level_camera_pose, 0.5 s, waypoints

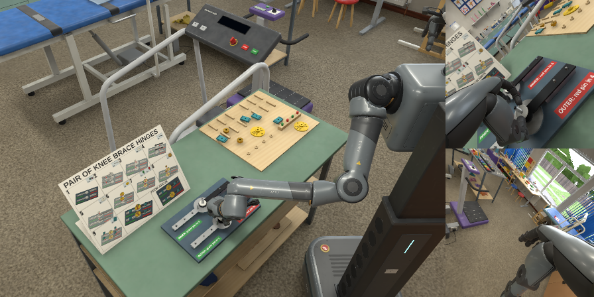R 821 667 1303, 1 100 0, 34 0 94, 96, tips 17 -13 122, 29 106 123, 6 107 125, -18 107 121. L -4 1089 754, 0 100 1, 56 1 -83, 12, tips 17 -26 108, 25 -63 109, 6 -45 63, -14 -42 56. Base. Camera 1142, 0 70 72, 100 0 0
R705667576501600500534500594096t500500500i500500500m500500500r500500500 L499772438500600501556501417012t500500500i500500500m500500500r500500500 B500500500

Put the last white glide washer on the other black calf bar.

L499775438500600501556501417000t501495498i499506497
